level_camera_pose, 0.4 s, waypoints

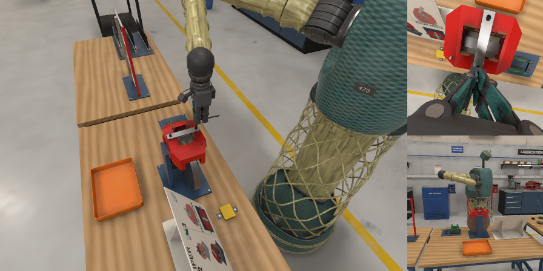R -7 572 634, 0 100 0, -30 0 95, 4. Base. Camera 944, 1 72 69, 100 -1 0
R498643408500600500470500595004 B500500500

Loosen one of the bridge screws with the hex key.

R498643405500600500547500588000
